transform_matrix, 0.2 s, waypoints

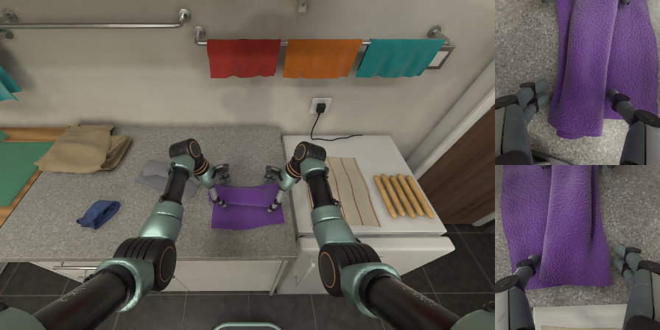R 569 -81 173, 0 44 -90, 100 0 0, 112, tips 0 -65 146, 12 63 147, -12 63 147. L 577 84 174, -1 -42 -91, -100 1 1, 88, tips 0 53 146, 12 -52 147, -12 -52 147. Base. Head 0 50. Camera 132 0 868, 64 0 -77, 0 -100 0
right matrix: -0.002 1.000 -0.002 0.569 0.898 0.002 0.440 -0.081 0.440 -0.001 -0.898 0.173; gripper: 0.112; thumb: 0.000 -0.065 0.146; index: 0.012 0.063 0.147; middle: -0.012 0.063 0.147
left matrix: -0.004 -1.000 -0.008 0.577 -0.906 0.008 -0.422 0.084 0.422 0.006 -0.906 0.174; gripper: 0.088; thumb: 0.000 0.053 0.146; index: 0.012 -0.052 0.147; middle: -0.012 -0.052 0.147
base: 0.000 0.000 0.000
head: -0.002 0.878

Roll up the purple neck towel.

right matrix: -0.002 1.000 -0.002 0.569 0.898 0.002 0.440 -0.079 0.440 -0.001 -0.898 0.173; thumb: 0.000 -0.065 0.145; index: 0.012 0.064 0.147; middle: -0.012 0.064 0.147
left matrix: -0.005 -1.000 -0.008 0.578 -0.906 0.008 -0.422 0.085 0.422 0.005 -0.906 0.174; index: 0.012 -0.052 0.146
head: -0.002 0.876
